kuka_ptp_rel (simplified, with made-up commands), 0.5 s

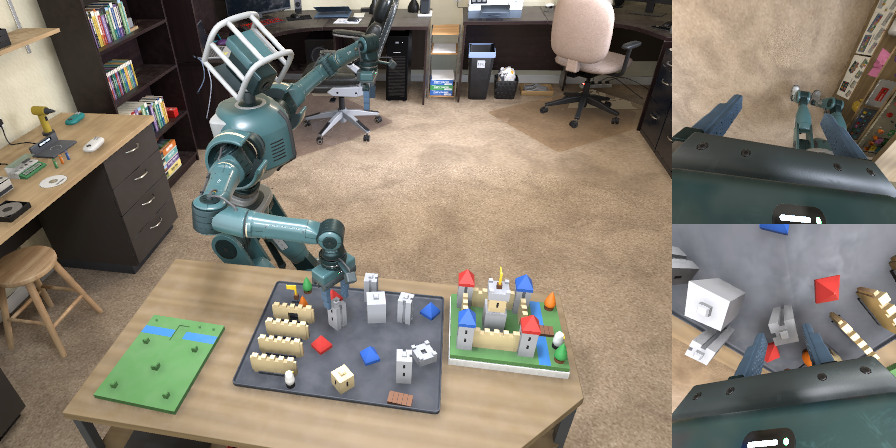R joints 115 79 -123 89 -85 82 42, 420 -509 101, 0 0 -100, -56 -83 0, 50. L joints 118 71 -84 110 -69 116 -135, 358 342 315, 0 0 -100, 0 -100 0, 110. Torso joints 413. Base. Camera 693 -1435 1006, -22 79 -57, 97 23 -5

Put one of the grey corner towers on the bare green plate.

R: PTP_REL {A1 -3.41, A2 -0.78, A3 -0.78, A4 -0.84, A5 0.15, A6 -3.97, A7 0.04}
R: GRIP(24.4)
